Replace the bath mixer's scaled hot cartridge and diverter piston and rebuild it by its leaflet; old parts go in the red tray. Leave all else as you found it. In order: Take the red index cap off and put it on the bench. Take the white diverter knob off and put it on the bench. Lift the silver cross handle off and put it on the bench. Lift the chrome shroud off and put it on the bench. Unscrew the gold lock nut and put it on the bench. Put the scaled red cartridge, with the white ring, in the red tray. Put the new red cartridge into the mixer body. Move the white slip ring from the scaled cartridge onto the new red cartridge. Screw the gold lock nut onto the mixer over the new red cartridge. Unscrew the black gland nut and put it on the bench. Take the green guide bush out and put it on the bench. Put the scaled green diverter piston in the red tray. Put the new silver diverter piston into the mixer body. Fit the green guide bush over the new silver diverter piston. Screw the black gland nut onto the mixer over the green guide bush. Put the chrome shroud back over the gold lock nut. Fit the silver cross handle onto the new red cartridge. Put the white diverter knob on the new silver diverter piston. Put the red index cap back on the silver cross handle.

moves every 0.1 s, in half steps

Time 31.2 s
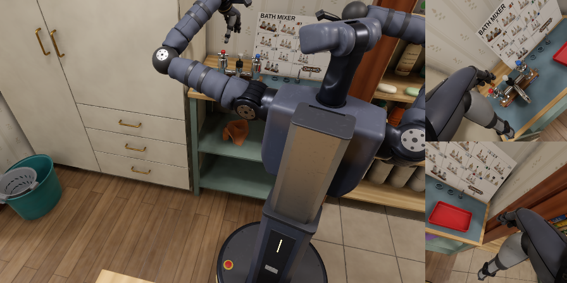C543 R617628505500600500545500589096t515488623i521606624m504606625r487607622l472604602e677589445 L521626549500600500455500411096t515512623i521394624m504394625r487393622l472396602e460621482

hold
Rm500498500
Ri498500500m500481499r500489501l500498501
Ri496500500m500456485r500458494l502476507
Ri495500500m502446462r502437467l506446496
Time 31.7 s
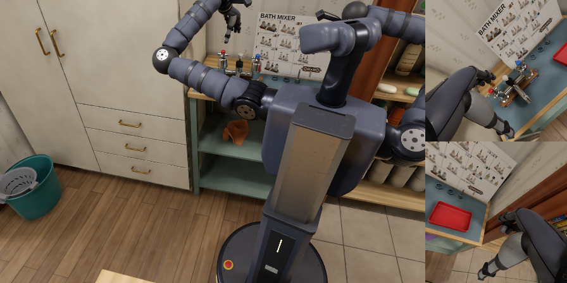C543 R617628505500600500545500589090t515488623i519605624m504582622r487588622l472596606e677589445 L521626549500600500455500411096t515512623i521394624m504394625r487393622l472396602e460621482

Rm502461457r503452448l507440467
Ri498500500m502484471l505464455
Rl501491467
Rm500499494l500501486
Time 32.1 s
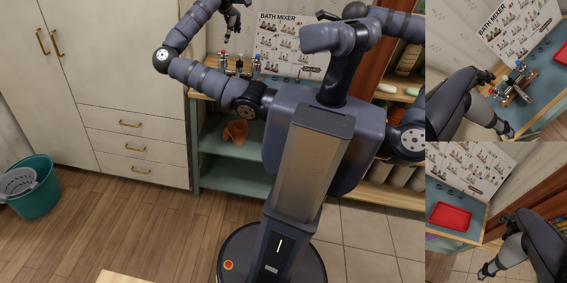C543 R617628505500600500545500589071t515488623i515605624m506543578r490540571l479538564e677589445 L521626549500600500455500411096t515512623i521394624m504394625r487393622l472396602e460621482

Rt500501500i500499500m500500495r500500495l500501495
R499504491t500509501i500491501l500501497 L499508496
R497510478t500514501i500488501 L497520489
R494520456t500515501i500485501 L492544478
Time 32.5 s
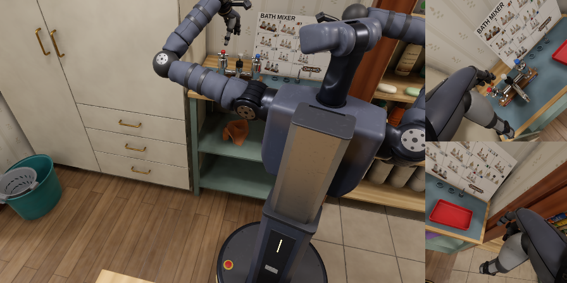C543 R617629502500600500545500589054t515499624i515594625m506543574r490540566l478539560e678589445 L521629547500600500455500411096t515512623i521394624m504394625r487393622l472396602e460625483

R489532431t500513500i500486500 L490570467
R486538415t500513500i500487500 L489588458e539672534
R485540411t500513500i500488500 L487596456e530646497
R489532425t500512500i500488500 L487598451e511614460
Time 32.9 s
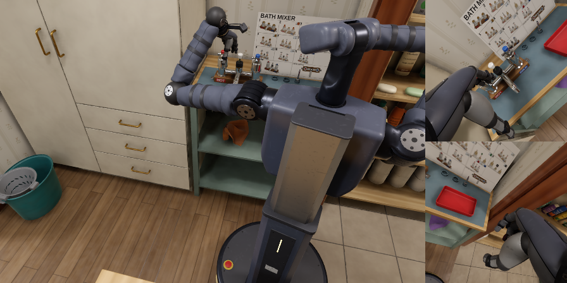C543 R614637486500600500545500589032t515514624i515579625m506543574r490540566l478539560e681589442 L519645540501600500455501411096t515512623i521394624m504394625r487393622l472396602e466658488

R492522447t500509500i500495500 L487596449e499592434
R495512471t500502500i500496500 L487596451e492576415
Rt500502500 L488598454e489564401
Rt500504499i500494499 L490598454e490556391
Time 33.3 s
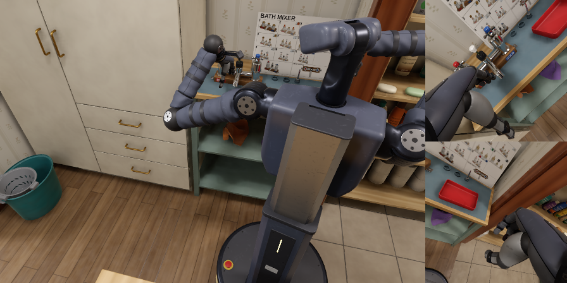C543 R613640479500600500545500589022t515521624i516572625m506543574r490540566l478539560e682588441 L517666529500600500455500411096t515512623i521394624m504394625r487393622l472396602e466676470

Rt501516496i501484496m500500498r500500498l501500498 L490598454e506560392
R501498498t500505499i500495499m500501500r500500499l501500500 L492598453e523566394
Rt499496501i499506501m500500501r500500501 L497598453
Rt499492502l500500501 L499598453
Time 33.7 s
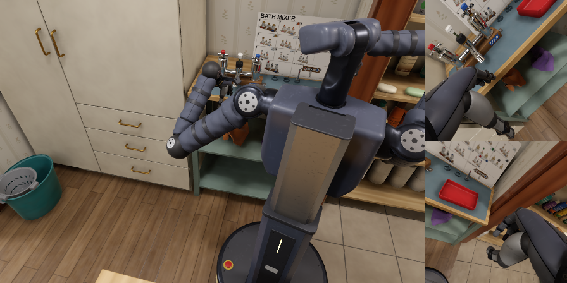C543 R613640479500600500545500589011t515528623i516565624m506544574r490540565l479539559e682588441 L515688519500600500455500411096t515512623i521394624m504394625r487393622l472396602e470690447

L501596454
L503596454
L507598454
L509598454
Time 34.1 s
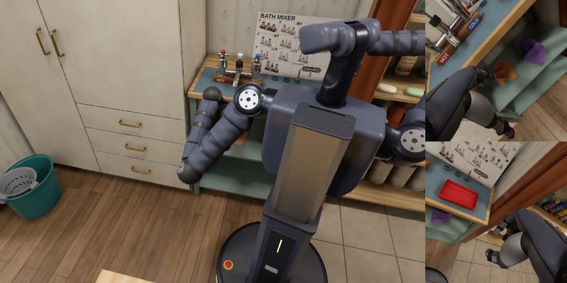C543 R613640479500600500545500589019t515523624i515571625m506543574r490540566l479539560e682588441 L516709510500600500455500411096t515512623i521394624m504394625r487393622l472396602e481697422

L511596453
L512596451e540478406
L511596449e527464414
L509594446
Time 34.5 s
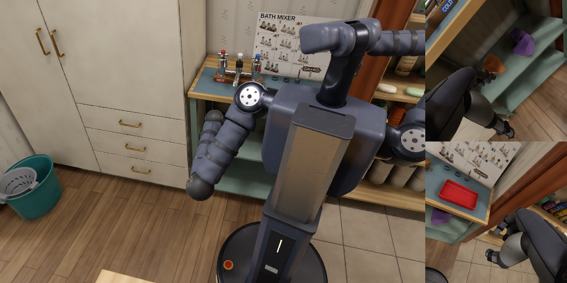C543 R613640479500600500545500589019t515523624i515571625m506543574r490540566l479539560e681588441 L519732498500600500455500411096t515512623i521394624m504394625r487393622l472396602e491693402

L509592446
L511592447
L510592444
L511592442
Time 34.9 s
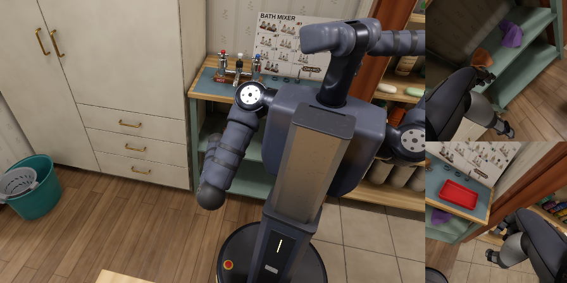C543 R613640479500600500545500589019t515523624i515571625m506543574r490540566l479539560e681588441 L521752486500600500455500411096t515512623i521394624m504394625r487393622l472396602e500688390

L511592442
L509590442e499480485
L509590442e488484492
L509590442
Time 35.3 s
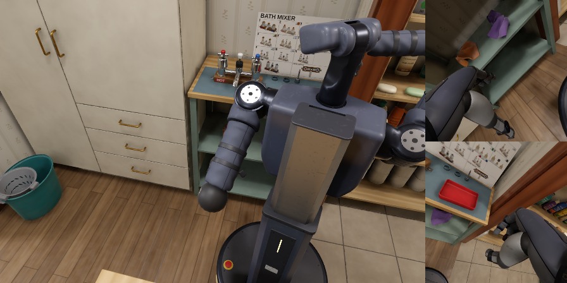C543 R613640479500600500545500589019t515523624i515571625m506543574r490540566l479539560e682588441 L523772473500600500455500411096t515512623i521394624m504394625r487393622l472396602e501684385

L511590442
L509588440
L509588440
L511590442
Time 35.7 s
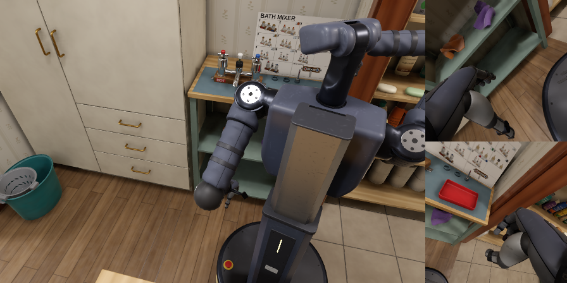C543 R613640479500600500545500589019t515523624i515571625m506543574r490540566l479539560e682588441 L526789462500600500455500411096t515512623i521394624m504394625r487393622l472396602e498685388

L511590442
L511588442
L508584444
L506566456
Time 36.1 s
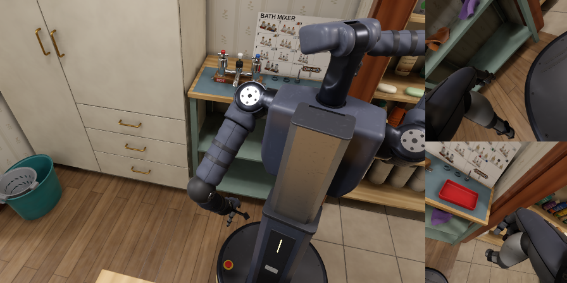C543 R613640479500600500545500589019t515523624i515571625m506543574r490540566l479539560e682588441 L528808450500600500455500411096t515512623i521394624m504394625r487393622l472396602e492691399

L503544472
L503524484
hold
hold
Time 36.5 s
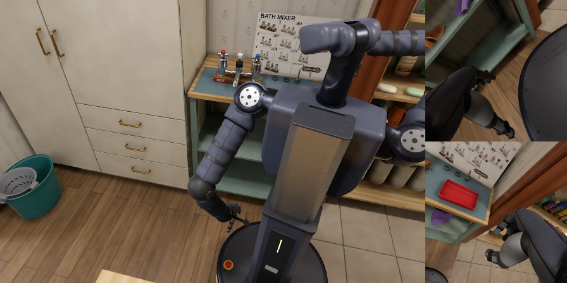C543 R613640479500600500545500589019t515523624i515571625m506543574r490540566l479539560e682588441 L529815446500600500455500411096t515512623i521394624m504394625r487393622l472396602e492695403

L500500500
B500500496
B500500486
B500500472
B500500458
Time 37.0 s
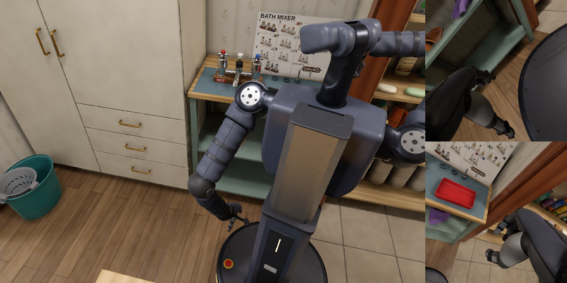C543 R615640478500600500547500588019t515523624i515571625m506543574r490540566l479539560e683588436 L530815447500600500453500412096t515512623i521394624m504394625r487393622l472396602e492695406

R503500499 B500500446
B500500437
L502500501 B500500431
R501500498 B500500426
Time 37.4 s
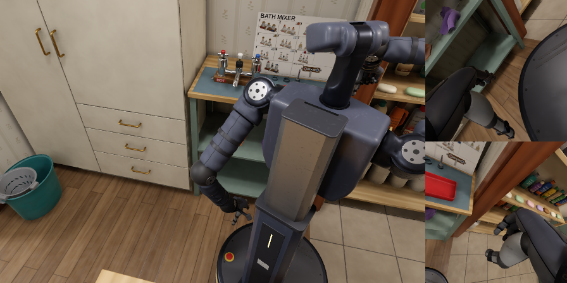C543 R629640468500600500563500577019t515523624i515571625m506543574r490540566l479539560e687588416 L539815455500600500436500423096t515512623i521394624m504394625r487393622l472396602e494695421

B500500424
B500500426
B500500430
B500500437
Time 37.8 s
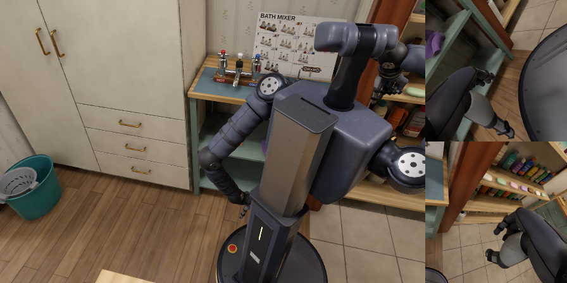C543 R642640455500600500579500561019t515523624i515571625m506543574r490540566l479539560e688588391 L552815461500600500421500439096t515512623i521394624m504394625r487393622l472396602e500695438

B500500446
B500500457
R499500502 B500500470
B500500484
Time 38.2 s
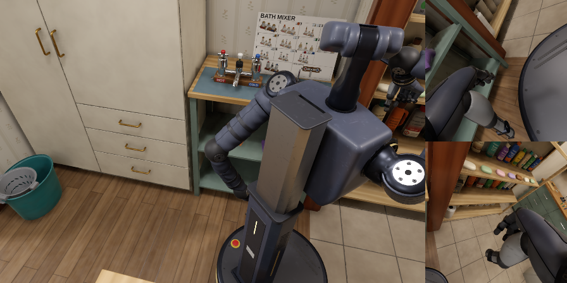C543 R649640445500600500586500550019t515523624i515571625m506543574r490540566l479539560e685589376 L560815464500600500414500450096t515512623i521394624m504394625r487393622l472396602e505695448

L498500499 B504500495
R499500502 B516500500
L499500502 B532500501
L503500503 B545500500
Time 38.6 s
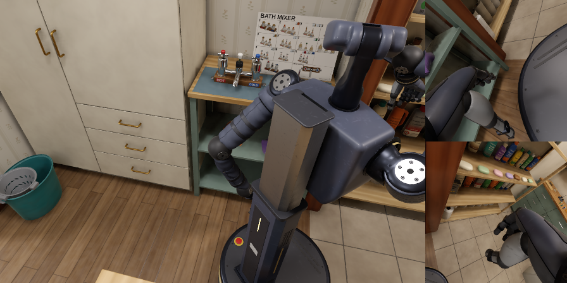C543 R653639447501600500587499549019t515523624i515571625m506543574r490540566l479539560e690588379 L565815467501600500413501451096t515512623i521394624m504394625r487393622l472396602e511695452

R511504506 B551500500
B550500500
B543500500
B530500500
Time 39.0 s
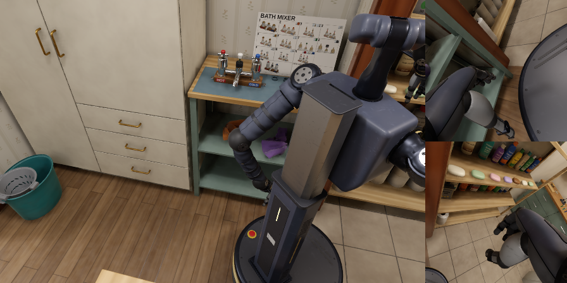C543 R672640458500600500587500549019t515523624i515571625m506543574r490540566l479539560e708588389 L582815477500600500413500451096t515512623i521394624m504394625r487393622l472396602e530695463

B513500499
B502500493
B499500481
R497498497 B499500466
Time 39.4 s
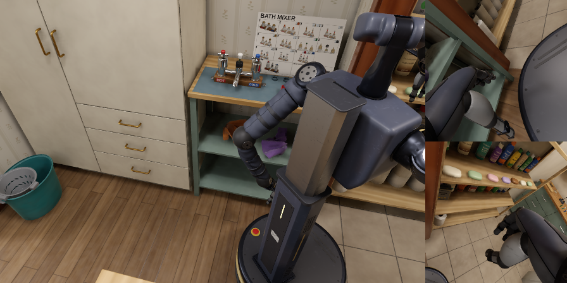C543 R676640458500600500588500547019t515523624i515571625m506543574r490540566l479539560e711588388 L588815479500600500412500453096t515512623i521394624m504394625r487393622l472396602e534695466

B500500453
L504500501 B500500442
B500500434
R497498497 B500500428
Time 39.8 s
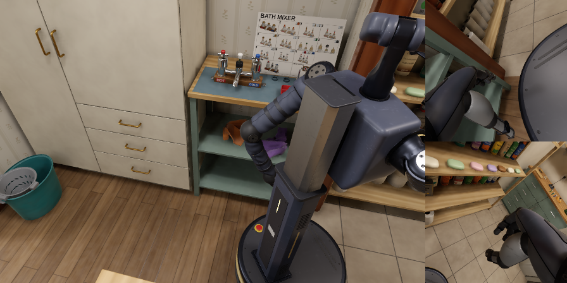C543 R682640445500600500595500532019t515523624i515571625m506543574r490540566l479539560e704588370 L599815481500600500405500468096t515512623i521394624m504394625r487393622l472396602e542695476

B500500425
B500500425
B500500428
B500500432
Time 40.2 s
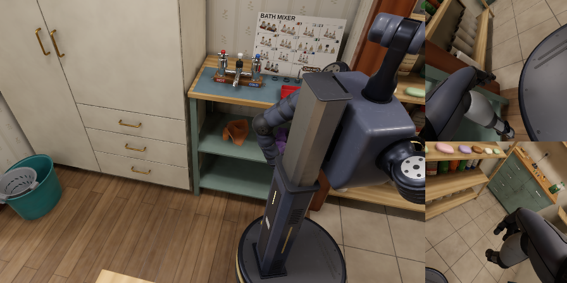C543 R686640427500600500599500511019t515523624i515571625m506543574r490540566l479539560e691588349 L612815480500600500401500490096t515512623i521394624m504394625r487393622l472396602e557695488

B500500440
R500500500 B500500450
B500500462
B500500475
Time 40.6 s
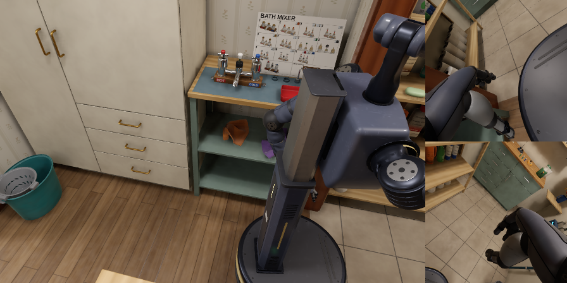C543 R686640413500600500600500495019t515523624i515571625m506543574r490540566l479539560e679588336 L622815478500600500400500505096t515512623i521394624m504394625r487393622l472396602e568695494

R499500502 B500500489
L497500501 B496500498
B490500501
B482500501
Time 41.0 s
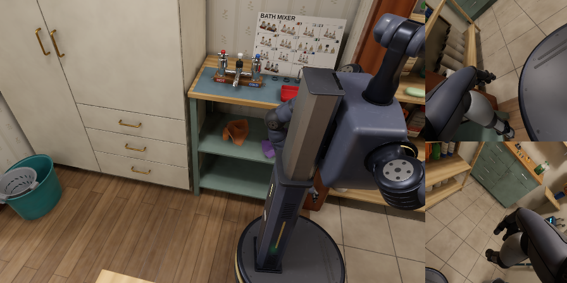C543 R686640412500600500600500493019t515523624i515571625m506543574r490540566l479539560e676588334 L622815477500600500400500507096t515512623i521394624m504394625r487393622l472396602e568695495

B474500501
R496498501 B466500501
B459500500
B453500500
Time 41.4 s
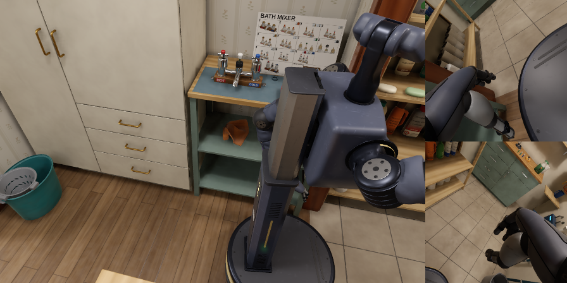C543 R671640413500600500600500493019t515523624i515571625m506543574r490540566l479539560e662588336 L607815478500600500400500507096t515512623i521394624m504394625r487393622l472396602e554695496

B447500500
B442500500
B437500500
B434500500
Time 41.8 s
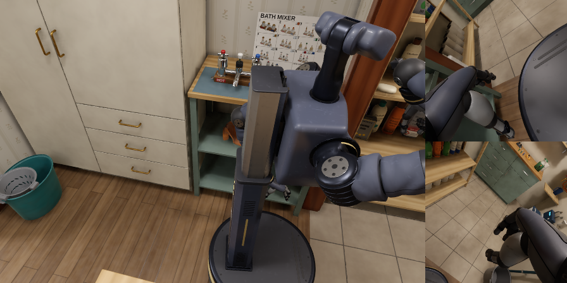C543 R650640415500600500600500493019t515523624i515571625m506543574r490540566l479539560e637588337 L586815480500600500400500507096t515512623i521394624m504394625r487393622l472396602e529695498

B431500500
B429500500
B428500500
B428500500
